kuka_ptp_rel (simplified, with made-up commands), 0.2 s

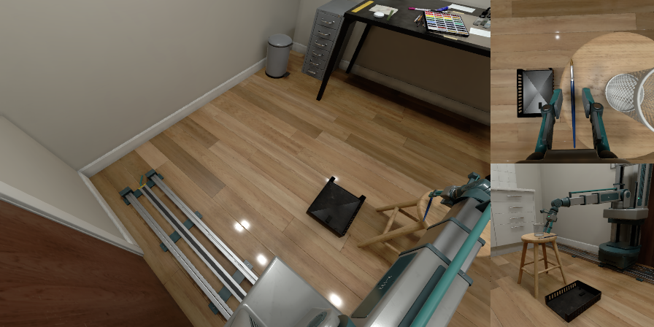R joints 15 84 118 118 8 -58 163, 823 -175 502, 45 0 -89, 0 -100 0, 34. Torso joints 289. Base. Camera 9 218 1268, 43 38 -82, 66 -75 0

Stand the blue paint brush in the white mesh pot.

PTP_REL {A1 -0.18, A2 -1.13, A3 4.6, A4 4.6, A5 0.01, A6 1.16, A7 0.03}
